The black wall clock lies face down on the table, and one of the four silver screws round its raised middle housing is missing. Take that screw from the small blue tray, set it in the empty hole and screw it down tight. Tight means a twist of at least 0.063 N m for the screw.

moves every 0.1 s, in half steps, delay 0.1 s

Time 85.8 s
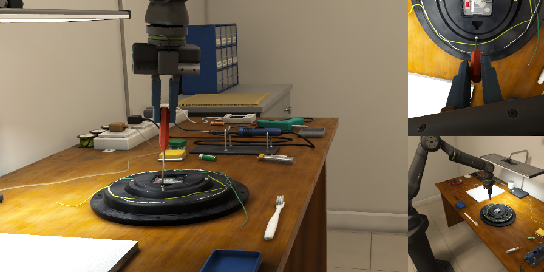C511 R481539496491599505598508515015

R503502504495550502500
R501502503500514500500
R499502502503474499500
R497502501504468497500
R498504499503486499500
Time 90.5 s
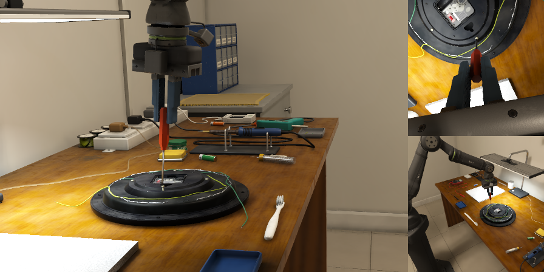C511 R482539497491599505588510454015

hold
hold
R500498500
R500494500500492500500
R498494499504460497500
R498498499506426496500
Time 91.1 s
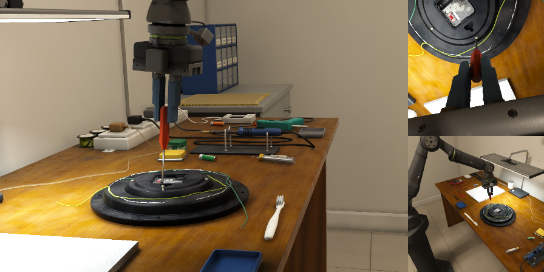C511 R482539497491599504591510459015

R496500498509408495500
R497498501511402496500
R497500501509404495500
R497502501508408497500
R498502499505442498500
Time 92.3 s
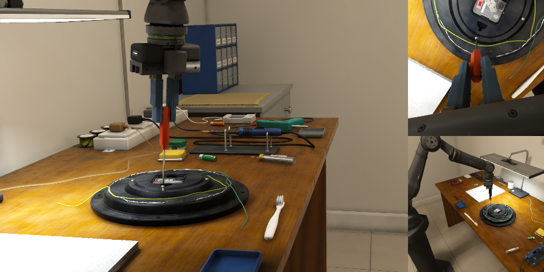C511 R481539497491599505584505554015

R501502498496536503500
R502502501497510501500
R500502500503470499500
R499502502504446497500
R498502499506450496500
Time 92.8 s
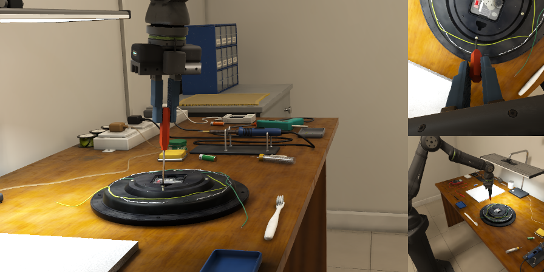C511 R481539497491599505586506550015

R498502499501488498500
R500502500497530501500
R502502501495554502500
R503502499496550503500
R503502499500512500500
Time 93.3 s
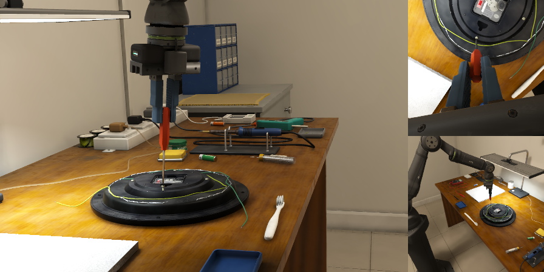C511 R481539497491599504586506550015

R502502501503470499500
R499502502504448497500
R497502501504450497500
R497502501503488499500
R498502499499530502500
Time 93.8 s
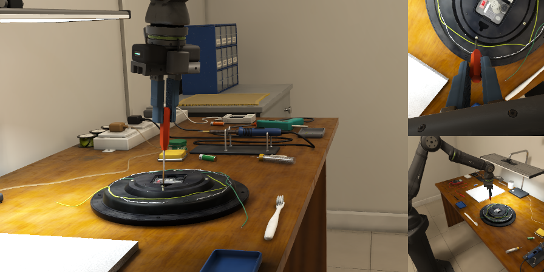C511 R481539496491599504575504565015

R500502500496552503500
R501502498495552502500
R501502498497514501500
R501502498503476499500
R500504500503470499500
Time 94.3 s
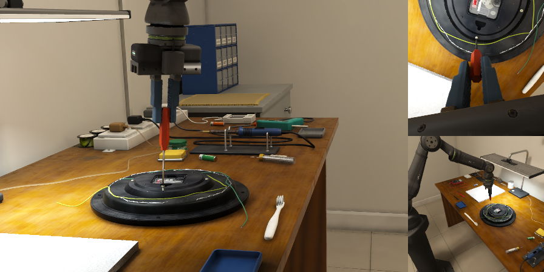C511 R481539496491599505590506543015

R499504502501486498500
hold
hold
hold
R500498500
R500494500500506500500
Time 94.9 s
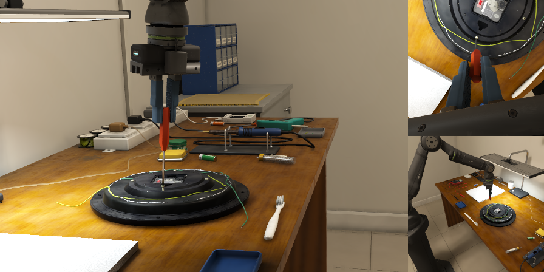C511 R481539496491599504584505555015

R500496500497530501500
R499500502496550503500
R501502503497540501500
hold
R500500500
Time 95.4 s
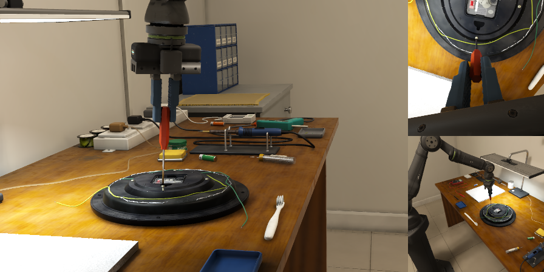C511 R481539497491600505595507531015

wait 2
R500502500
R502504501499504502500
R502504501497524501500
R502502501496536503500
R500502500500510500500
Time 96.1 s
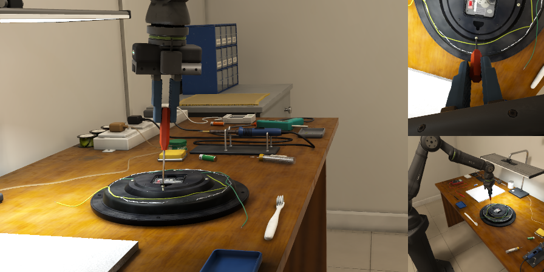C511 R482539497491599504597508525015

R498502499503470499500
R498502499506446496500
R499502497505450498500
R501502498500488500500
R502502501497530501500
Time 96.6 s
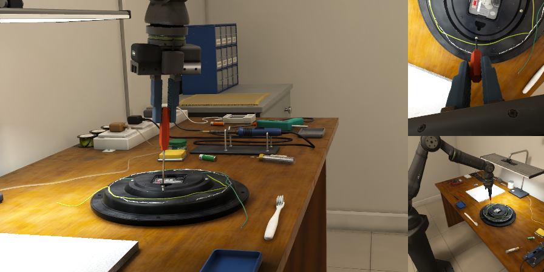C511 R481539497491599505590506544015

R504502502495552502500
R504502502495550502500
R499502502498512499500
R497502501504470497500
R496502498506446496500
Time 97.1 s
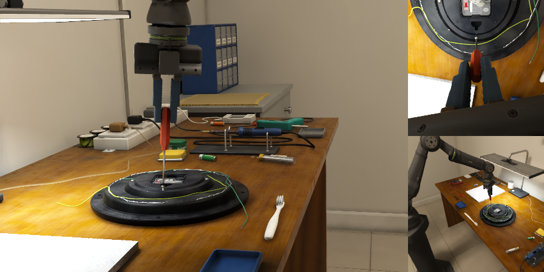C511 R482539497491599504598508517015

R499502497505448498500
R499502497503486499500
R503502499497530501500
R504502500495554502500
R504502502494552504500
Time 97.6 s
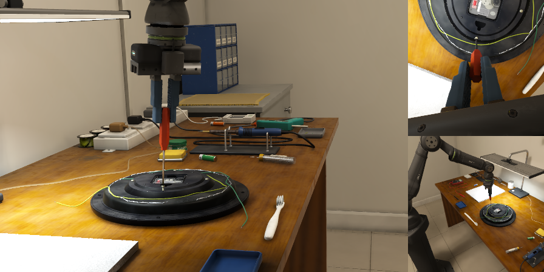C511 R481539496491599505593507536015

R501502503498512499500
R498502504502472496500
R497504501504468497500
R500504500
hold
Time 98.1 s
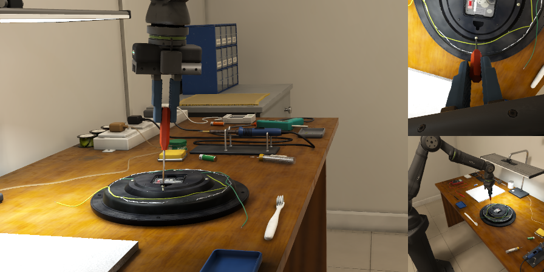C511 R482539497491599504595508530015

R500504500
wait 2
R500498500
R498494499
hold
R497500501
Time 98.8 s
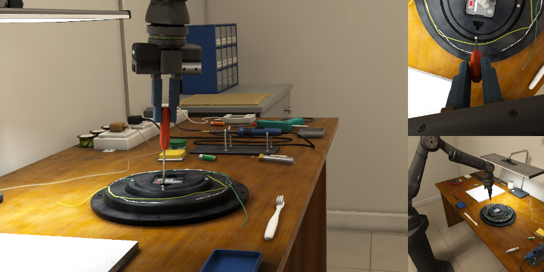C511 R481539497491599505595507531015

hold
hold
hold
R500502500
R500504500500502500500
R500504500497518501500
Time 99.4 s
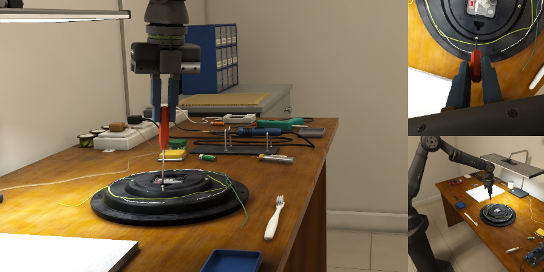C511 R481539497491599505595507531015

R502502501497528501500
R500502500499506502500
R500502500503478499500
R500502500504460497500
R500502500504462497500
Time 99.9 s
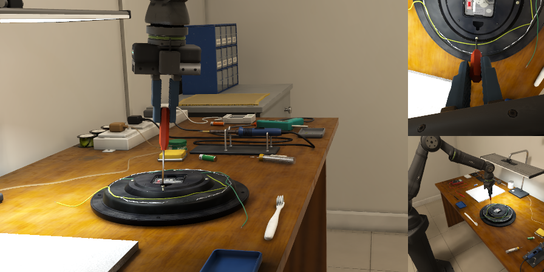C511 R481539497491599505596507527015

R499502502500490500500
R499502502497522501500
R500502500497540501500
R498502499499538502500
R499502497500510500500
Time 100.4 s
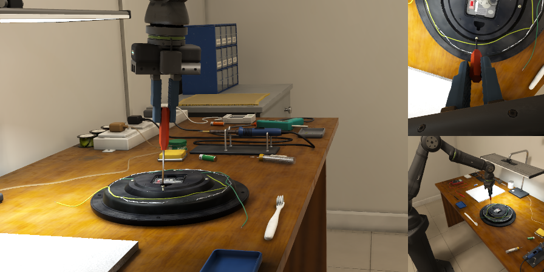C511 R481539497491600504596507528015

R498502499502480501500
R501502498503460499500
R500502500503462499500
R502502501500492500500
R504502502497524501500
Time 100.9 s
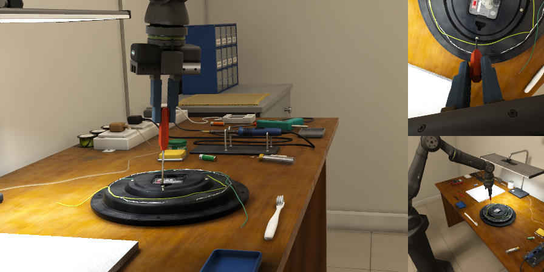C511 R481539497491599505591507541015

R501502503497540501500
R499502502497538501500
R497502501500508500500
R498502499503480499500
R498502499503478499500
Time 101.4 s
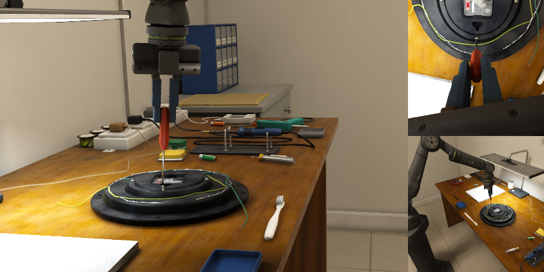C511 R481539497491599505597508521015

hold
R500504500500498500500
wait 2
R500500500
R500498500
R500500500
R500502500500502500500
R502502501497514501500
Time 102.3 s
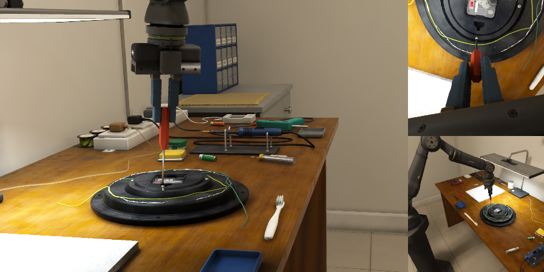C511 R481539497491599505595507531015

R502502501497522501500
R500502500500506500500
R498502499503482499500
R498502499504468497500
R498502499503470499500
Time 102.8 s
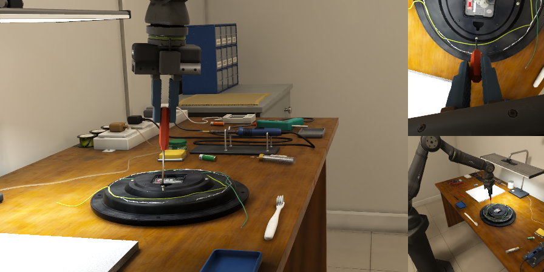C511 R481539497491599505596508528015

R500502500500492500500
R502502501497516501500
R502502501497530501500
R502502501497530501500
R500502500500508500500
